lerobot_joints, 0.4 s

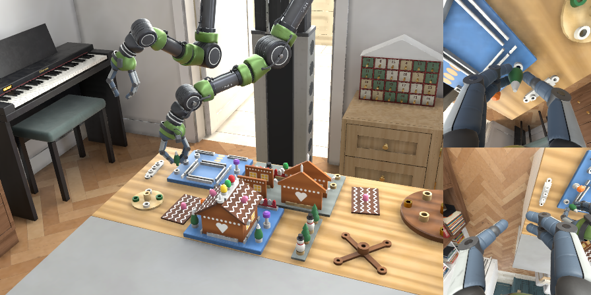R joints 15 5 120 -36 -90 -128, 500 -409 291, 19 -8 -98, -23 96 -13, 29, tips 0 -24 145, 12 23 146, -12 23 146. L joints -41 30 51 9 -41 166, 543 -192 79, 0 1 -100, 64 -77 -1, 16, tips 0 17 145, 12 -16 147, -12 -17 146. Torso joints 744. Base. Camera 1863 635 951, -79 -39 -48, -41 91 -7
{"right_j1.pos": 15.5, "right_j2.pos": 4.8, "right_j3.pos": 120.3, "right_j4.pos": -35.5, "right_j5.pos": -90.0, "right_j6.pos": -127.5, "right_grip.pos": 23, "right_thumb_x.pos": 0.0, "right_thumb_y.pos": -23.9, "right_thumb_z.pos": 145.3, "right_index_x.pos": 11.5, "right_index_y.pos": 22.5, "right_index_z.pos": 146.1, "right_middle_x.pos": -11.5, "right_middle_y.pos": 22.5, "right_middle_z.pos": 146.1, "left_j1.pos": -40.8, "left_j2.pos": 29.6, "left_j3.pos": 50.7, "left_j4.pos": 8.9, "left_j5.pos": -41.3, "left_j6.pos": 165.7, "left_grip.pos": 13, "left_thumb_x.pos": 0.0, "left_thumb_y.pos": 16.6, "left_thumb_z.pos": 145.0, "left_index_x.pos": 11.5, "left_index_y.pos": -16.3, "left_index_z.pos": 146.7, "left_middle_x.pos": -11.5, "left_middle_y.pos": -16.5, "left_middle_z.pos": 146.4, "t1.pos": 744.5, "forward.pos": 0.0, "left.pos": 0.0, "turn_left.pos": 0.0}

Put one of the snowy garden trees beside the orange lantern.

{"right_j1.pos": 15.5, "right_j2.pos": 4.8, "right_j3.pos": 120.3, "right_j4.pos": -35.5, "right_j5.pos": -90.0, "right_j6.pos": -127.5, "right_grip.pos": 24, "right_thumb_x.pos": 0.0, "right_thumb_y.pos": -24.2, "right_thumb_z.pos": 145.4, "right_index_x.pos": 11.5, "right_index_y.pos": 22.8, "right_index_z.pos": 146.1, "right_middle_x.pos": -11.5, "right_middle_y.pos": 22.8, "right_middle_z.pos": 146.1, "left_j1.pos": -41.2, "left_j2.pos": 32.0, "left_j3.pos": 44.5, "left_j4.pos": 9.3, "left_j5.pos": -37.1, "left_j6.pos": 165.4, "left_grip.pos": 1, "left_thumb_x.pos": 0.0, "left_thumb_y.pos": 7.5, "left_thumb_z.pos": 141.9, "left_index_x.pos": 11.5, "left_index_y.pos": -7.6, "left_index_z.pos": 143.8, "left_middle_x.pos": -11.5, "left_middle_y.pos": -7.8, "left_middle_z.pos": 143.5, "t1.pos": 744.5, "forward.pos": 0.0, "left.pos": 0.0, "turn_left.pos": 0.0}
